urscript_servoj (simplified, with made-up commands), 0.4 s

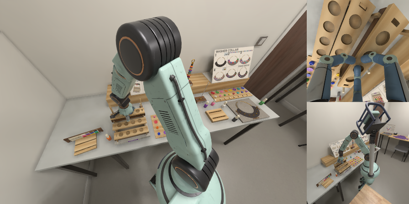R joints -4 22 121 -15 23 46, 449 9 948, 17 -8 -98, 86 -47 19, 17, tips 0 -15 132, 16 7 133, -15 7 133. Torso joints 307. Base. Head -43 49. Camera 27 157 1557, 48 -45 -75, -68 -73 0
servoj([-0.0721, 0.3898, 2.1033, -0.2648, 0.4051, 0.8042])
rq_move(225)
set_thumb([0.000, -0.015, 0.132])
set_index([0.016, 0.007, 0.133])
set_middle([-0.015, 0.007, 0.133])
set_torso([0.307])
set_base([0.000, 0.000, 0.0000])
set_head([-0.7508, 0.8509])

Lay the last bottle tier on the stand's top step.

servoj([-0.0741, 0.3938, 2.1005, -0.2669, 0.4038, 0.8086])
rq_move(252)
set_thumb([0.000, -0.011, 0.131])
set_index([-0.013, 0.001, 0.106])
set_middle([0.014, 0.001, 0.106])
set_head([-0.7489, 0.8512])
